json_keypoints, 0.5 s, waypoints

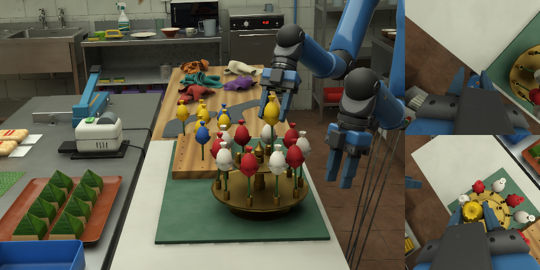R 463 281 306, 27 48 -83, 90 -44 4, 46. L 333 502 218, 21 12 -97, 50 -87 0, 38. Base. Camera 606 1625 738, 3 -94 -34, -100 -2 -4
{"right": {"points": [430.1, 223.2, 406.4, 432.8, 295.3, 304.9, 492.5, 266.4, 307.7]}, "left": {"points": [307.6, 487.8, 334.1, 347.4, 477.3, 217.8, 318.7, 527.2, 217.7]}, "base": [0.0, 0.0, 0.000]}

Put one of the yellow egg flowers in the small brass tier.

{"right": {"points": [430.2, 223.4, 384.1, 434.8, 294.5, 282.7, 490.6, 267.5, 285.3]}, "left": {"points": [308.4, 487.5, 333.9, 348.0, 477.0, 217.5, 319.5, 527.0, 217.6]}, "base": [0.2, 0.0, 0.000]}
